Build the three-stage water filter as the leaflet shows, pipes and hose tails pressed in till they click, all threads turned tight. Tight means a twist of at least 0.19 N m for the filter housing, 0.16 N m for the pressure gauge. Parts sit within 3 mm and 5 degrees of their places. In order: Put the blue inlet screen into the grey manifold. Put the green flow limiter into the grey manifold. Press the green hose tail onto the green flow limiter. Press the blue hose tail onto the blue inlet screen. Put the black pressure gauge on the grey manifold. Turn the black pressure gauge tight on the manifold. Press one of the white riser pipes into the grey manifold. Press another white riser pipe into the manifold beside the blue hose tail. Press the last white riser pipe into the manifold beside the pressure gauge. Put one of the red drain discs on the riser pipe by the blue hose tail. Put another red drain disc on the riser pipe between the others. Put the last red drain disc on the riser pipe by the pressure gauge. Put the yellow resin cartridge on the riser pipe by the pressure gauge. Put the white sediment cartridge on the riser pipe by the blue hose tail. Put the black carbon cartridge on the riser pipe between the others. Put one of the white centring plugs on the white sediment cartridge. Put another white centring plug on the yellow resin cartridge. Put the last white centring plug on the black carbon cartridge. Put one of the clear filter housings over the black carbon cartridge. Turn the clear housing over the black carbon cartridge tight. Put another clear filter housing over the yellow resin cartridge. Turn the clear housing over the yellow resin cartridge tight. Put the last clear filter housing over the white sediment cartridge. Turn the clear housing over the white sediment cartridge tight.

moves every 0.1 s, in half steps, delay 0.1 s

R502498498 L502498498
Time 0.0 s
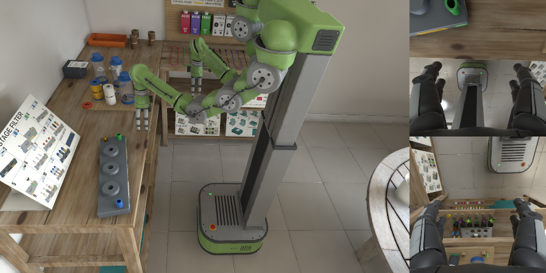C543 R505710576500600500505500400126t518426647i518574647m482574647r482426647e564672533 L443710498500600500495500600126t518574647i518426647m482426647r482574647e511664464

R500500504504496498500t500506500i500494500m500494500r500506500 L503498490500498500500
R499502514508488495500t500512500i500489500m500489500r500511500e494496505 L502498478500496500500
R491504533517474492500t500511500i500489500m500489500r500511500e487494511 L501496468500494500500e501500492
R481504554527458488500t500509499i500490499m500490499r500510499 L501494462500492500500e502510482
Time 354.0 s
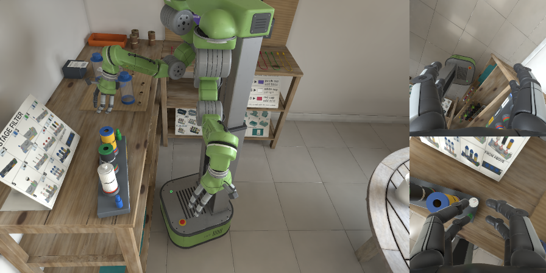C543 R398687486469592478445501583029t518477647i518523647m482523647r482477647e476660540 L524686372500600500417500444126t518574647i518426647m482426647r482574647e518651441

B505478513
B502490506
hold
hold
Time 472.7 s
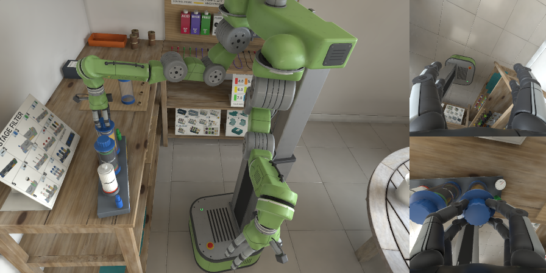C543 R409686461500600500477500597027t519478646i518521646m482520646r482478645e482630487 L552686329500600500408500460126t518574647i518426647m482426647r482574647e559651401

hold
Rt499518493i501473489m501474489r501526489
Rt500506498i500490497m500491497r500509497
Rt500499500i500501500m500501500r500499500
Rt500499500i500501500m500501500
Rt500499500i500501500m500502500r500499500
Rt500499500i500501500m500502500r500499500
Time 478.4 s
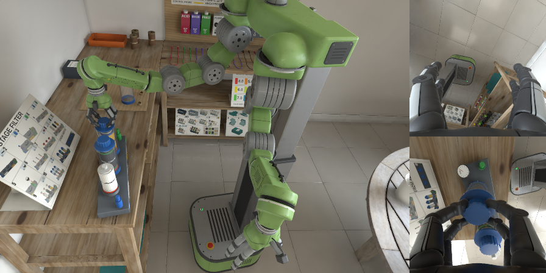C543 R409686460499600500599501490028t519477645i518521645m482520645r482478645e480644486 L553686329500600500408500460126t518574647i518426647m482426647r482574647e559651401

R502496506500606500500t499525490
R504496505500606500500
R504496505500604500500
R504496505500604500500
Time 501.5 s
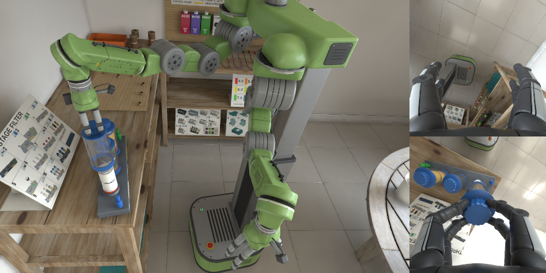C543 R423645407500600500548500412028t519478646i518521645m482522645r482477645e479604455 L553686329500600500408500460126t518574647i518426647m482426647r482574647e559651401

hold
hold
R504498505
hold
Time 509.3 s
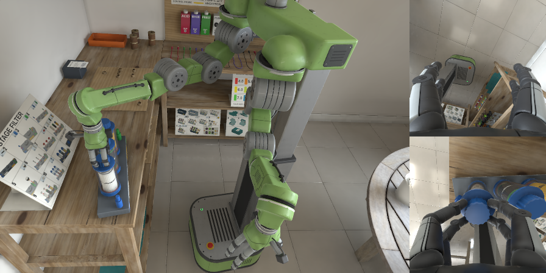C543 R423684407500600500476500597035t519474645i518525645m482526646r482474645e481622458 L553686329500600500408500460126t518574647i518426647m482426647r482574647e559651401

R503500503498426501500t499498501i500503501r500498501e498520501 Le499498498
R501498504500406500500i500503501r500498501
R501498504500398500500t499498502m500502501r500498501
R503498503500396500500t500499501
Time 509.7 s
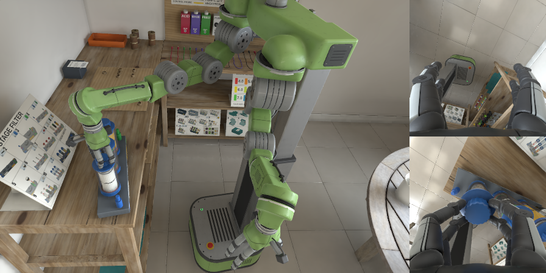C543 R423684407500600500431500572041t519472646i518528646m482529646r482471646e481625458 L553686329500600500408500460126t518574647i518426647m482426647r482574647e559651401

R503500503500396500500t500499500i500501500
R503498503500394500500e497518499
R503498503500396500500
R503498503500396500500
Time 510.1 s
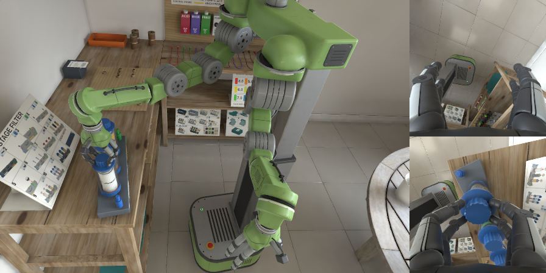C543 R423684407500600500400500501043t519470646i518529646m482530647r482471647e481629458 L553686329500600500408500460126t518574647i518426647m482426647r482574647e559651401

R501498504500396500500
R501498504499396498500
R503498503499396498500
R503498503500394500500
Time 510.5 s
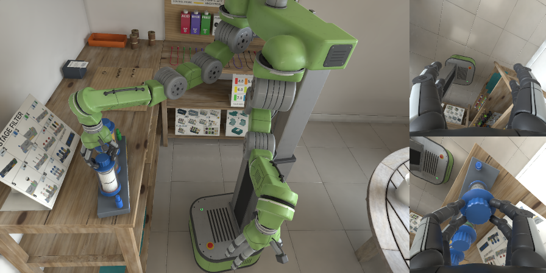C543 R423684407500600500437500423044t519470646i518530646m482530647r482471647e481631458 L553686329500600500408500460126t518574647i518426647m482426647r482574647e559651401

R503500503500394500500
R503498503500396500500
R503498503500396500500
R503498503498396501500
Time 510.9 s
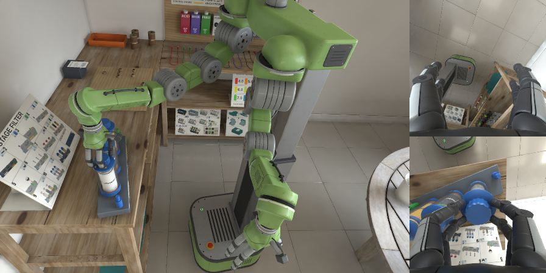C543 R423684407500600500502500400044t519470646i518530646m482530647r482471647e481633457 L553686329500600500408500460126t518574647i518426647m482426647r482574647e559651401

R501498504498394501500
R501498504500394500500
R503496503500396500500
R503498503500396500500
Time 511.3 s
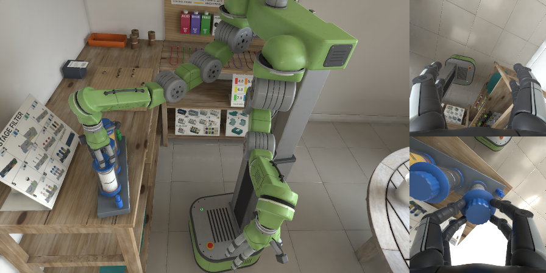C543 R423684407500600500579500439044t519470646i518530646m482530647r482471647e481634457 L553686329500600500408500460126t518574647i518426647m482426647r482574647e559651401

R503498503500396500500
R503498503500396500500
R503498503500396500500
R503498503500396500500t500502500i500498500m500498500r500501500
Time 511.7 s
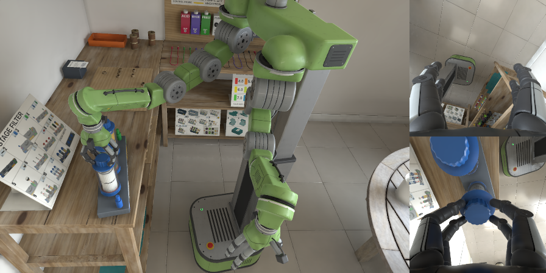C543 R423684407500600500599500513044t519470646i518530646m482530647r482471647e480635457 L553686329500600500408500460126t518574647i518426647m482426647r482574647e559651401

R501498504498412501500t500504500i500494499m500493499r500507499
R501498502498434501500t500501500i500499500m500498500r500501500
R503498503500464500500
R503498503t500499500
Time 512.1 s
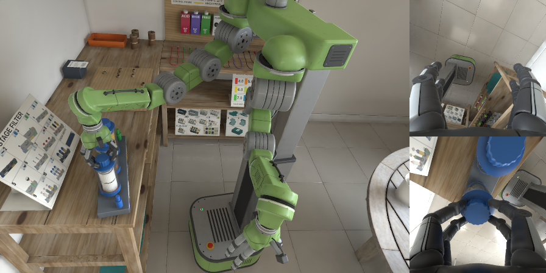C543 R423684407500600500575500566038t519473646i518527646m482527647r482473646e480635457 L553686329500600500408500460126t518574647i518426647m482426647r482574647e559651401

hold
Rt500502500i500498500m500497500r500502500
Rt500504500i500496500m500495500r500505500
Rt500504500i500496500m500495500
Rt500504500i500496500m500496500r500505500
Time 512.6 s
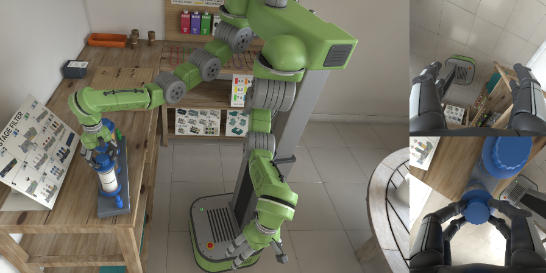C543 R423684407500600500574499567037t519474646i518526646m482525647r482474647e480635457 L553686329500600500408500460126t518574647i518426647m482426647r482574647e559651401

Rt500502500m500495499r500504499
Rt500511497i500484495m500482494r500517494
Rt500519493i500473489m500471487r500529488
Rt500522490i500469485m500467484r500533484
R503496503498502501500t500517493i500476490m500474489r500527489
R503496503500520500500
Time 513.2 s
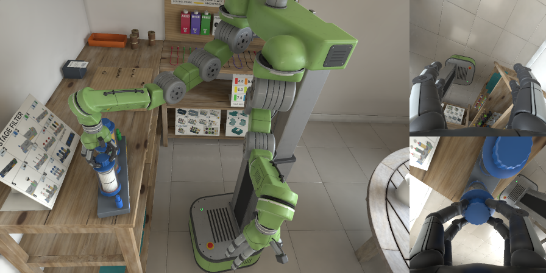C543 R423685407500600500574499567028t519478646i518521646m482521646r482477646e480635457 L553686329500600500408500460126t518574647i518426647m482426647r482574647e559651401

R503496503500546500500
R503496503501574502500
R503496503501594502500
R503496503500602500500t499519492i500473488m500471487r500530487e497498499 Le499498498
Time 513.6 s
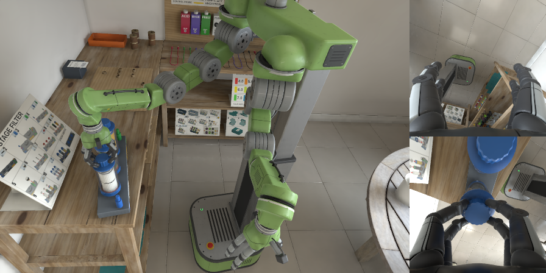C543 R423685407500600500592500540028t519478646i518521645m482521646r482477646e481635457 L553686329500600500408500460126t518574647i518426647m482426647r482574647e559651401

R501496504500604500500t499522491i500469486m500467484r500534484
R502496506500606500500t499524489i500466483m500464481r500537481
R504496505500606500500r500536482
R502496506500606500500
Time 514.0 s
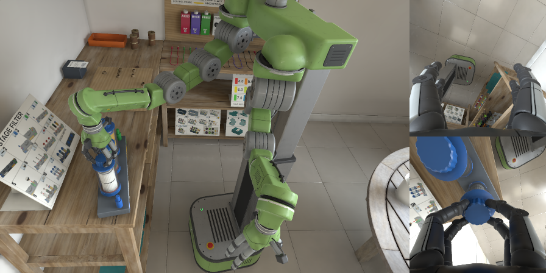C543 R423685407500600500593500463027t519478646i518521645m482521646r482477646e481635457 L553686329500600500408500460126t518574647i518426647m482426647r482574647e559651401

R504496505501606502500
R504496505501604502500
R504496505500604500500e497492499
R504496505500606500500
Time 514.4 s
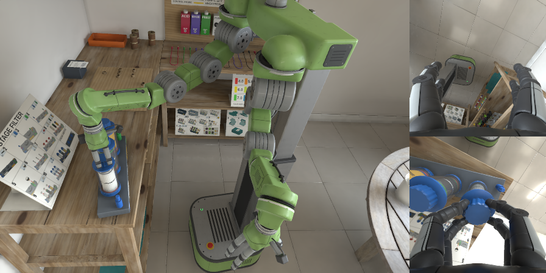C543 R423685407500600500539500408027t519478645i518521645m482521646r482478646e481634457 L553686329500600500408500460126t518574647i518426647m482426647r482574647e559651401

R504496505500604500500
R504496505500604500500
R504496505500606500500e497490499
R504496505500604500500
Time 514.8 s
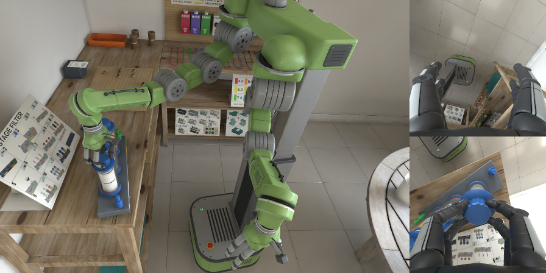C543 R423685407500600500452500412027t519479645i518521645m482521646r482478646e481632458 L553686329500600500408500460126t518574647i518426647m482426647r482574647e559651401

R504496505500604500500
R504496505500606500500e498486501
R504496505500606500500
R504496505500604500500
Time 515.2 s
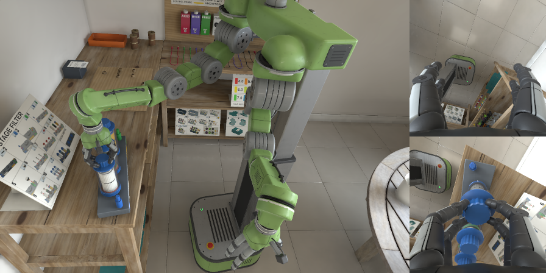C543 R423685407500600500407500464027t519478645i518521645m482521646r482478646e481631458 L552686329500600500408500460126t518574647i518426647m482426647r482574647e559651401

R504496505500604500500e498486501
R504496505500604500500
R504496505500606500500
R504496505500606500500e498482501
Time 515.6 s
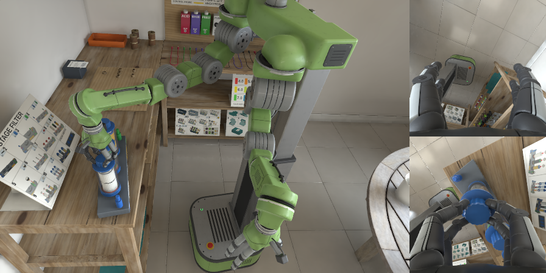C543 R422685407500600500409500541027t519478645i518521645m482521646r482478646e482628458 L552686329500600500408500460126t518574647i518426647m482426647r482574647e559651401

R504496505500602500500
R504496505500586500500
R504496505500566500500
R504496505498538501500e497496499
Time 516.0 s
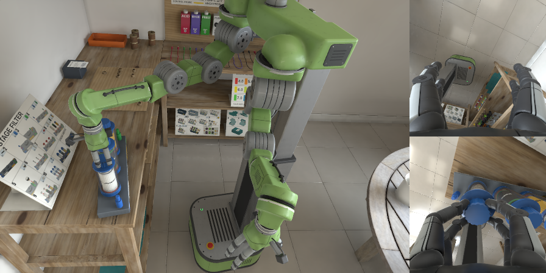C543 R423685407500600501460500592027t519478645i518521645m482521646r482477646e482624458 L552686329500600500408500460126t518574647i518426647m482426647r482574647e559651401

hold
Rt499522491i501468485m501467484r501534484
R503496503500500500500t499522490i501468484m501466483r501535483
Rt499524490i501466483m501464482r501536482
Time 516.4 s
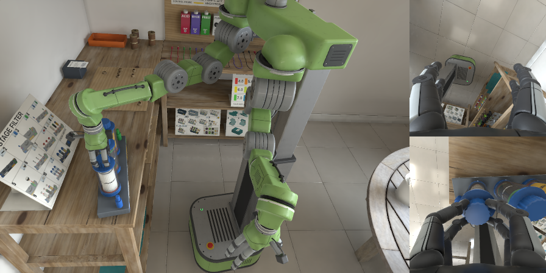C543 R423685407500600500476500597027t519478645i518521645m482521646r482477646e482624458 L553686329500600500408500460126t518574647i518426647m482426647r482574647e559651401

Rt499522491i501468485m501466484r501534484
Rt499517493i501475489m501473488r501527488
Rt500507498i500490497m500489497r500511497
Rt500499500i500500501m500500501r500500501
Rt500499500i500501500m500501500r500499500
Rt500499500i500501500m500501500r500499500
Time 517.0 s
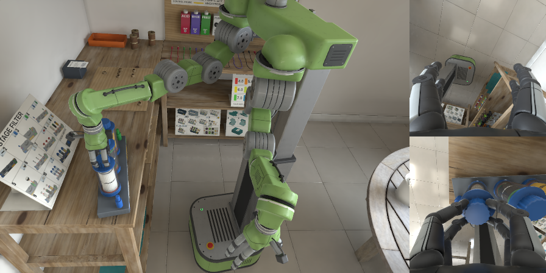C543 R423685407500600500476500597031t519476646i518523646m482523647r482476647e482624458 L553686329500600500408500460126t518574647i518426647m482426647r482574647e559651401

Rt500499499i500502499m500502499r500499499
Rt500498499i500502499m500502499r500498499
Ri500502499m500502499
R503498503500496500500t500498500i500502500m500502500r500498500
R503498503500478500500t500498501i500503501m500504501r500497501
